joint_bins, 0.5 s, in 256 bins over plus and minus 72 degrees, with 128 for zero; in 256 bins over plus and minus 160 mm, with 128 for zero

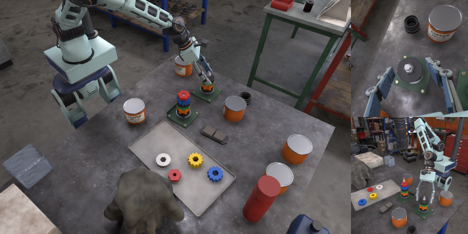R joints 9 45 56 109 -85 30 -118, 543 348 107, 44 33 -84, 61 -80 0, 76. Torso joints 435. Base. Camera 1063 -385 851, -46 46 -76, 71 70 -1

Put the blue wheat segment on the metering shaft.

141 118 137 138 136 128 125 140 128 128 128 128
